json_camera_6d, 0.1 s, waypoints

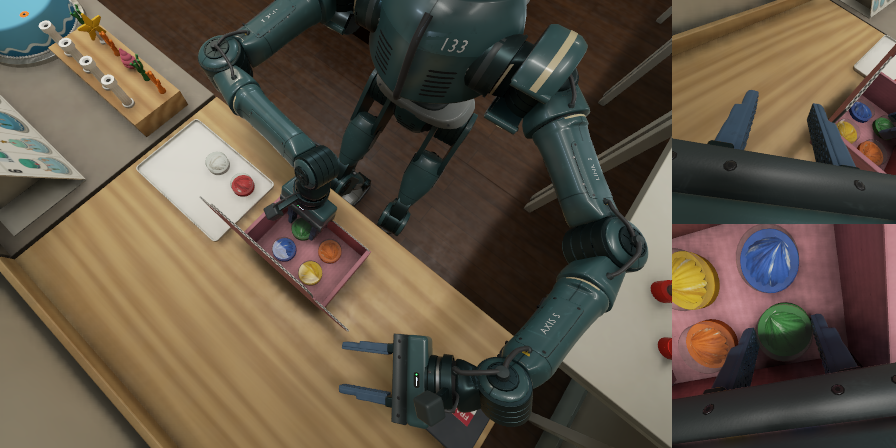R -76 5 694, -20 49 85, -76 -63 17, 52. L 21 221 469, -90 6 43, 9 -94 32, 50. Base. Camera 698, 3 -31 -95
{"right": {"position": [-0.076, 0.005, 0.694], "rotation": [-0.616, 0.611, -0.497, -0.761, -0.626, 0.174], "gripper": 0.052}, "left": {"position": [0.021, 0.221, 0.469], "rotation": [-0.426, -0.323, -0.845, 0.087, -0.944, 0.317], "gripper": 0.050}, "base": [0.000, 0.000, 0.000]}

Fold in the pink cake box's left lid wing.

{"right": {"position": [-0.075, 0.007, 0.703], "rotation": [-0.616, 0.611, -0.497, -0.761, -0.625, 0.174], "gripper": 0.047}, "left": {"position": [0.008, 0.218, 0.470], "rotation": [-0.433, -0.332, -0.838, 0.096, -0.942, 0.323], "gripper": 0.050}, "base": [0.000, 0.000, 0.000]}
